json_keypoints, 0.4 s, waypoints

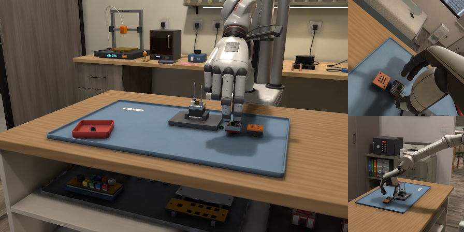R 704 150 68, 2 0 -100, 99 13 2, 55, tips 21 27 177, 34 103 178, 9 104 178, -14 57 93, -30 55 85. Base. Camera 1500 342 312, -87 -40 -30, -42 91 1
{"arm": {"points": [701.2, 150.4, 188.3, 666.2, 145.6, 67.6, 740.8, 155.3, 69.0], "thumb": [21.4, 26.9, 176.8], "index": [33.7, 103.2, 177.9], "middle": [8.8, 103.7, 177.8], "ring": [-13.7, 57.4, 93.5], "little": [-29.8, 55.5, 84.5]}, "base": [0.0, 0.0, 0.000]}

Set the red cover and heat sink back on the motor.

{"arm": {"points": [701.1, 150.4, 188.2, 667.7, 145.8, 67.6, 739.2, 155.1, 68.9], "thumb": [21.5, 29.5, 176.8], "index": [33.6, 103.4, 178.4], "middle": [8.7, 103.9, 178.2], "ring": [-13.9, 57.3, 94.0], "little": [-30.4, 55.4, 85.0]}, "base": [0.0, -0.1, 0.000]}
